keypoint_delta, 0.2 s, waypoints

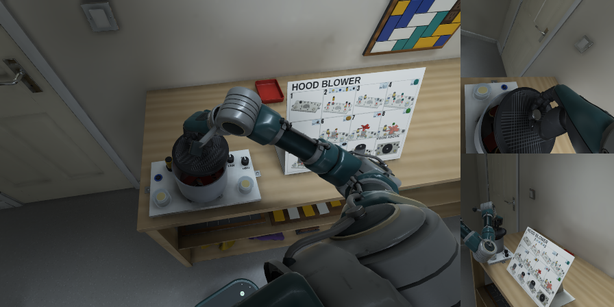R -82 488 357, -4 100 3, -78 -5 62, 16, tips 15 32 124, 23 63 125, 7 62 125, -10 43 56, -22 42 51. Base. Head -30 55. Camera 1538, 0 83 56, 100 0 0

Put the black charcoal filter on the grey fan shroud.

R499501484488500508510502489t501514496i499492498m500495498r500499500l501500500 B500500500 E496499
